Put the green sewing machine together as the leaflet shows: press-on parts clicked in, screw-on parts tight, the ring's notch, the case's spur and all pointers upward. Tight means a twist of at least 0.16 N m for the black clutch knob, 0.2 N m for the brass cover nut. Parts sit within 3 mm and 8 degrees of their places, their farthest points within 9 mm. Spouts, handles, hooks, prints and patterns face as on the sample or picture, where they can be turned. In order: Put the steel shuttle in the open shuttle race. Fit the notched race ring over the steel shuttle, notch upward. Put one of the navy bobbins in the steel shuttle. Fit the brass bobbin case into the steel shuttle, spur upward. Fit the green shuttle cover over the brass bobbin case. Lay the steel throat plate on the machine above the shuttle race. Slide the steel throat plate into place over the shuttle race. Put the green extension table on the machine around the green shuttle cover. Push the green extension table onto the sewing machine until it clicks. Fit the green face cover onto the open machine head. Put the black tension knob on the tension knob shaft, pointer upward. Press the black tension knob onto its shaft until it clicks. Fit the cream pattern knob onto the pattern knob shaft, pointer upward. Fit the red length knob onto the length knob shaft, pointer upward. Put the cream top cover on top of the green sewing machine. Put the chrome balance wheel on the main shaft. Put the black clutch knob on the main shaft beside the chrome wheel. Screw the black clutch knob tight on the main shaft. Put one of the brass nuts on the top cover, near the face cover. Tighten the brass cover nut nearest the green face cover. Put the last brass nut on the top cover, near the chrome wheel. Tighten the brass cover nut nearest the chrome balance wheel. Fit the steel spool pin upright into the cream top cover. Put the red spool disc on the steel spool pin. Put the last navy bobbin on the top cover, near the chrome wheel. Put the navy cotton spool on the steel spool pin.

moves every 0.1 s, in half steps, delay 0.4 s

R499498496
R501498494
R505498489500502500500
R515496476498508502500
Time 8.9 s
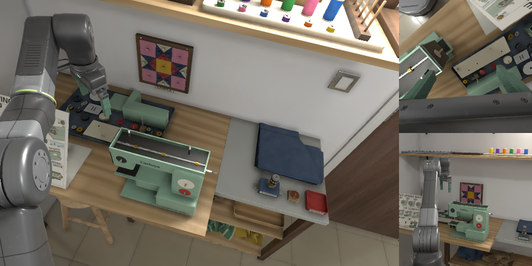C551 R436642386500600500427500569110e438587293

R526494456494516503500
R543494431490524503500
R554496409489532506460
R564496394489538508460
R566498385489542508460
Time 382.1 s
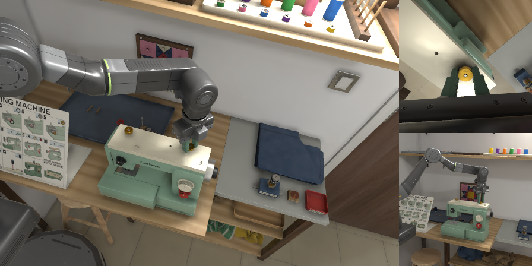C551 R510656360500600500580500560024e424570338

hold
R499498498500518500500
R498498497500544500500
R498500497500566500500
R498500497500582500500
R498500497500582500500
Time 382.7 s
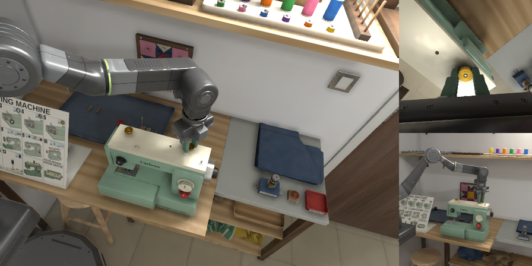C551 R510656360500600499579500561024e425570338

R496498498499572498510
R497498500499546498509
R497498500500520500500
hold
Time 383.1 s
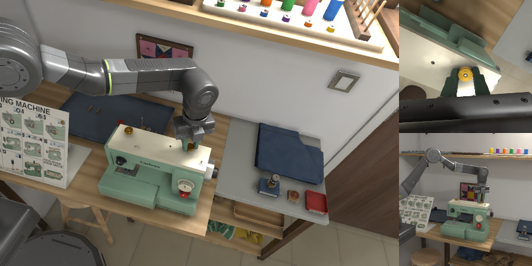C551 R510656360500600500597500523025e425570338

hold
hold
hold
hold
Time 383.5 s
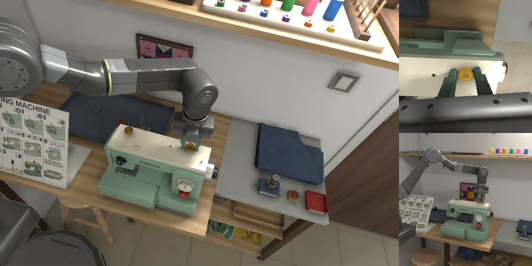C551 R510656360500600499599500488034e425570338

R496490498
R496480498
R496462501502500499500
R492450506
R483452521505496496500
R471462538509492495500
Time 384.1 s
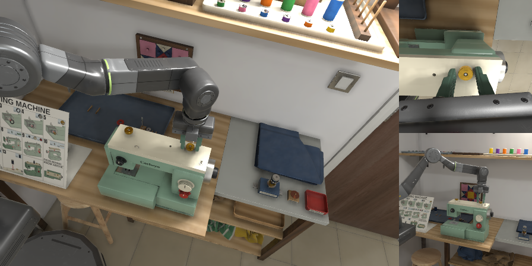C551 R510654360500600499599500488034e424569338

R453478560513488494500
R438494580517484492492
R431524590515480493500
R430550591512478493500
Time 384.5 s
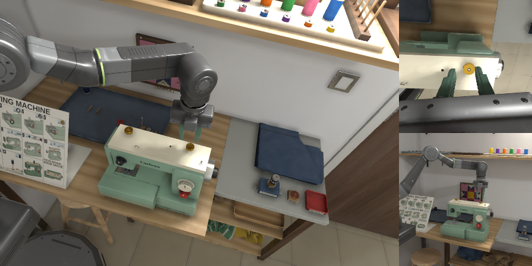C551 R508646364501600502599499490034e421566337

R433570586506478495492
R433578583502480499500
R436580584494478502497
R435574585490478503500
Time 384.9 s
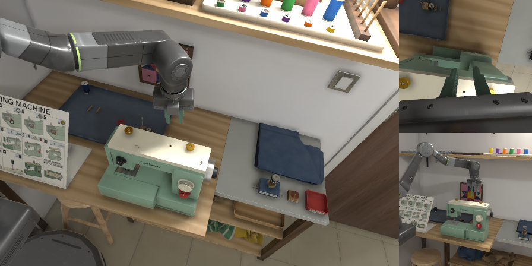C551 R493650384506599514600493504026e410560341

R434570588488478504500
R436566589488478504500
R439564587488478502500
R442562582490480500500
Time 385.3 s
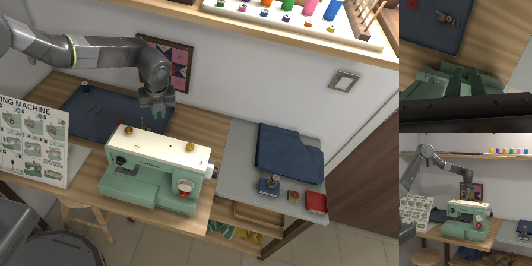C551 R480667402503599511598495521015e408565353

R451560567493484501500
R463556550497486500500
R475550530499492498500
R484542515500496500500
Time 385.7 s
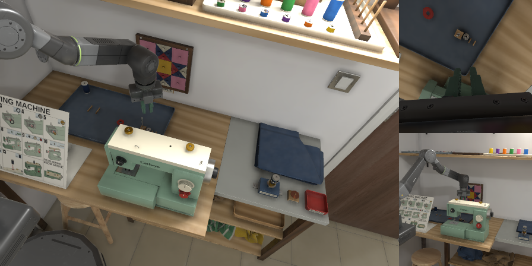C551 R468680419500600503594499535015e407572365

R492528506
R497514500
hold
hold
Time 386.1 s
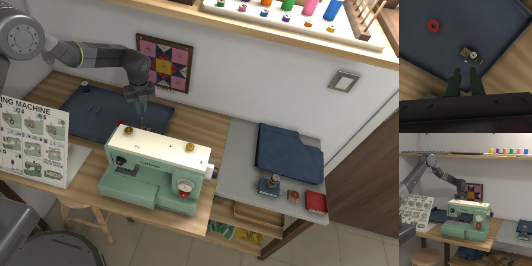C551 R461693429500600500590500543015e405582377

hold
R497498500
hold
R499504498
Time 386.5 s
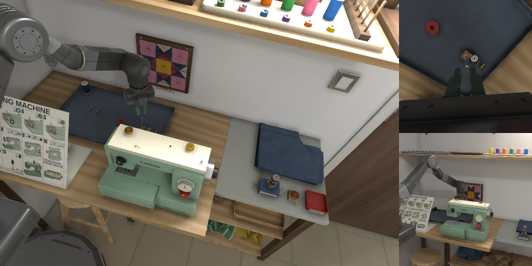C551 R461695430500600500590500543015e406583377

R500512500
R500526500
R500538500
R499548498
R499550498
R498552497
R499550498
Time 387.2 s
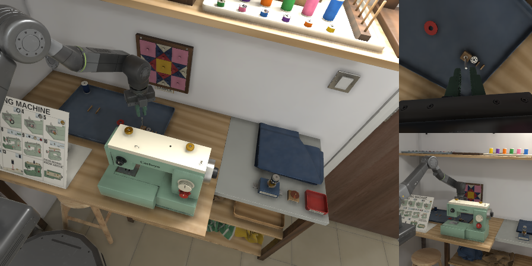C551 R461698430500600500590500543015e406585378

R499544498
R499534498
R497522500
R497510500
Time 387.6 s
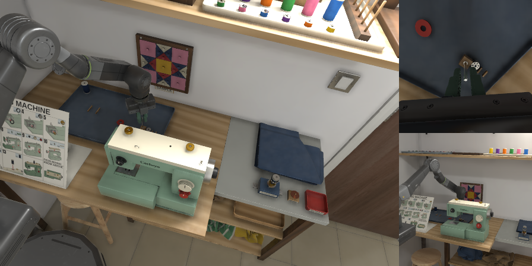C551 R461709430500600500590500543015e409591382

hold
hold
R499498498499500498485
hold
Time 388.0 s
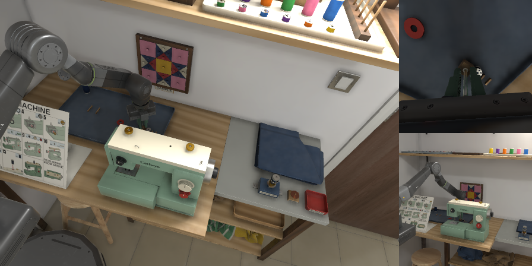C551 R461717430500600500590500543015e411596384

R497498500500500500500
hold
R498498497
hold
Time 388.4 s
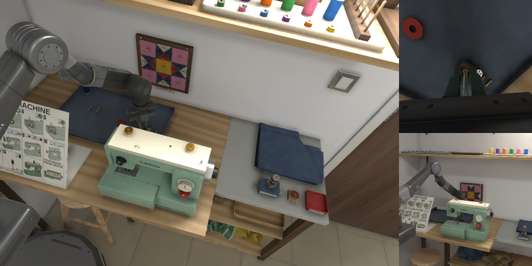C551 R461718430500600500590500543015e410596384

R499498498
hold
hold
hold
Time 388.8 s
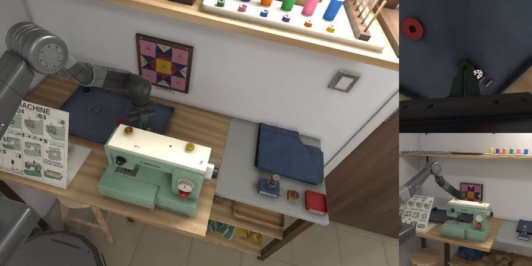C551 R461718430500600500590500543005e410596384

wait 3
R499498498
hold
hold
R499490498
R499478498
R498454497
R498434497
R504426492500502500500
R509430483501506502500
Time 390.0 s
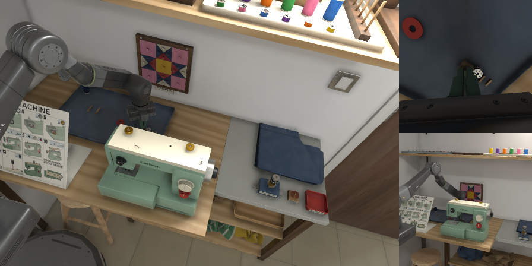C551 R461717430500600500590500543005e411596384

R518430465503508500500
R527424448504512499500
R534414430507516499500
R538406416509518498500
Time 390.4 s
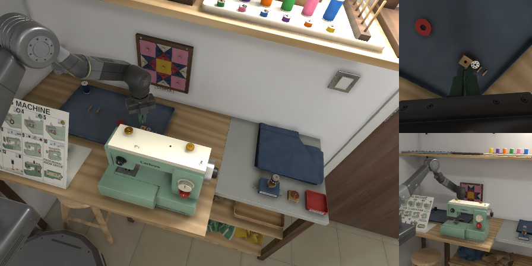C551 R462705429500600500591500542005e408588380

R542402411508518497500
R542400411509520495500
R543396415509520495500
R542392418508518497500
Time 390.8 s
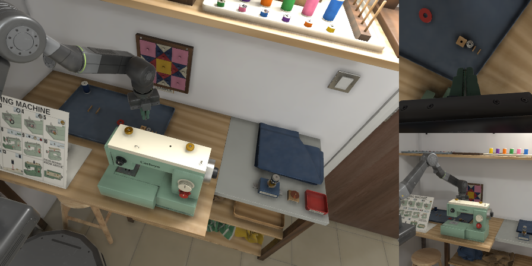C551 R468689419500600504594498534005e408577369

R544392420506518498500
R545396418503520500500
R546410407497522502500
R545430398489522506500
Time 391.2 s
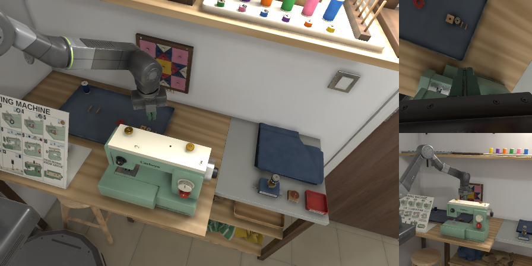C551 R477667400504599511598494520005e406563351

R539462401485518507500
R531490414483514508500
R518514439488510507500
R508526465491506505500
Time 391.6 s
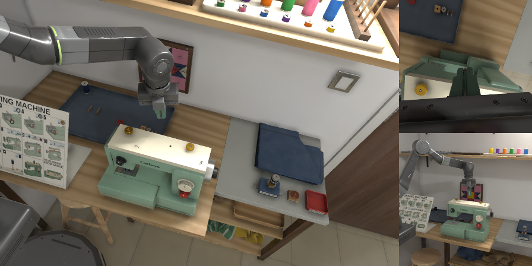C551 R488646381506599512600493505005e404556339

R500524484
R499516496
hold
R497500500
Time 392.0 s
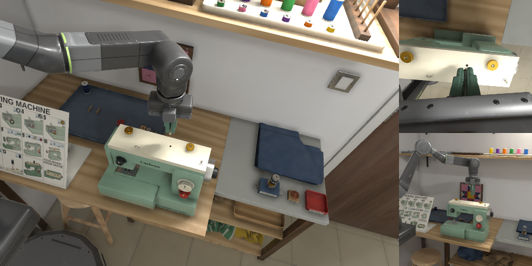C551 R495643362500600501600500493005e410558335

hold
hold
hold
R497502500
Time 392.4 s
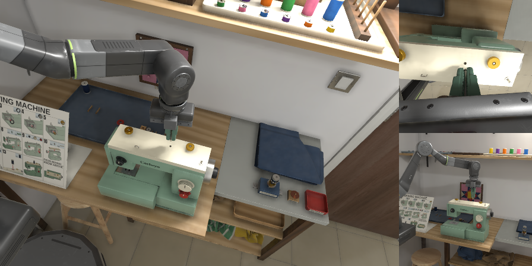C551 R495646361500600500600500493005e411559335

R496508498
R496510498
R496510498503502500500
R497510500
R499510498500500500500
R499508498
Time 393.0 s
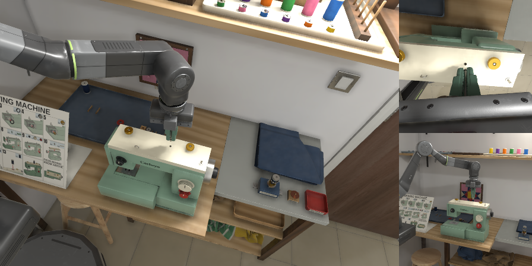C551 R495648361500600500600500493005e411559335

R497508500
R497508500
R497506500
hold
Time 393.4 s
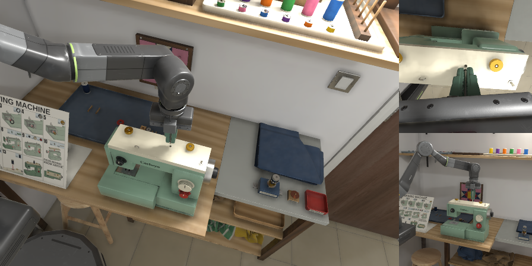C551 R495650361500600500600500493005e412560335

R496502498
R498504497
hold
R497502500
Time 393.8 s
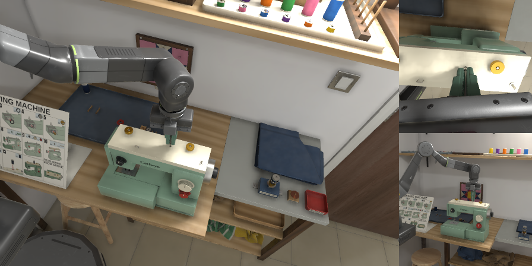C551 R495652362500600500600500493005e412560336

R497502500
R497504500
R499504498
R497506500
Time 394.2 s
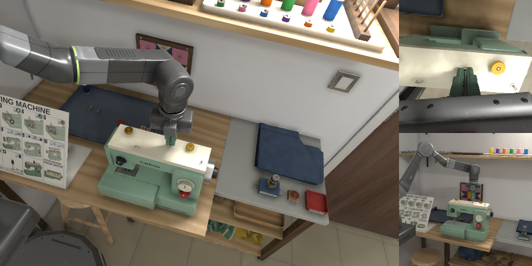C551 R495653361500600500600500493005e413560336

R497506500
R497506500
R497508500
R497508500
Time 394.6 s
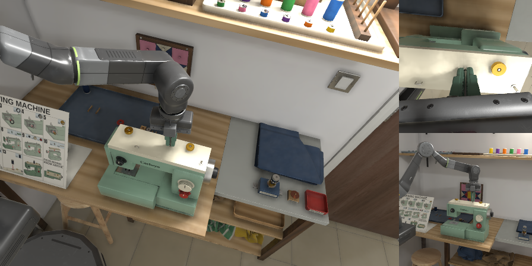C551 R495654361500600500600500493005e413560336

R497508500
hold
R497506500
R497506500
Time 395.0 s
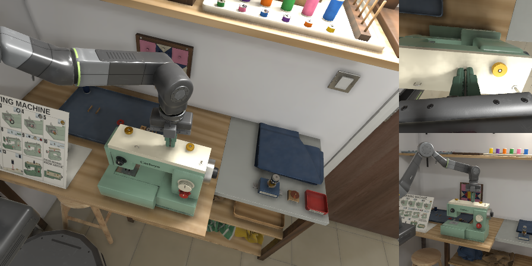C551 R495655361500600500600500493005e413561336

R497508500
hold
hold
R497502500
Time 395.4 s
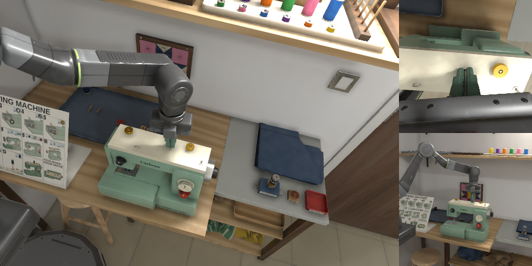C551 R495656361500600500600500493005e413561336

R497498500500500500511
hold
hold
hold
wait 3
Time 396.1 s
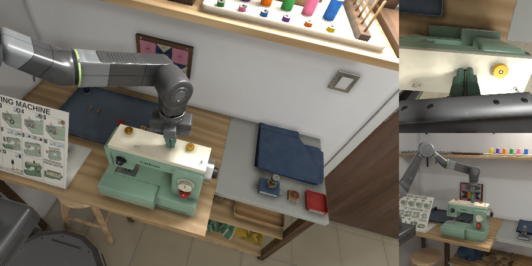C551 R495656361500600500600500493015e413561336

R499490498
R497480500
R496458498
R496438498
R497426500
R495428504502498499500
